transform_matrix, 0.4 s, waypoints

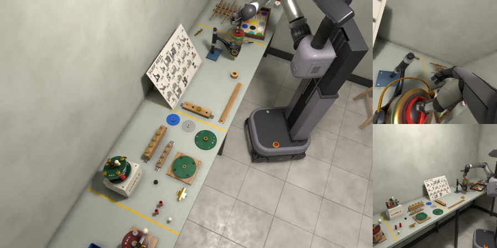R 428 -276 263, 0 0 -100, 26 -97 0, 57, tips 17 -1 104, 20 69 105, 5 69 105, -8 34 56. Base. Camera 821 1084 1515, -4 -50 -87, -100 8 0
matrix: 0.965 0.261 0.003 0.428 0.261 -0.965 0.001 -0.276 0.003 0.000 -1.000 0.263; gripper: 0.057; thumb: 0.017 -0.001 0.104; index: 0.020 0.069 0.105; middle: 0.005 0.069 0.105; ring: -0.008 0.034 0.056
base: 0.000 0.000 0.000

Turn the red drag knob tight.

matrix: 0.966 0.259 0.001 0.405 0.259 -0.966 -0.002 -0.266 0.001 0.002 -1.000 0.261; gripper: 0.041; thumb: 0.017 0.016 0.104
base: 0.000 0.000 -0.001
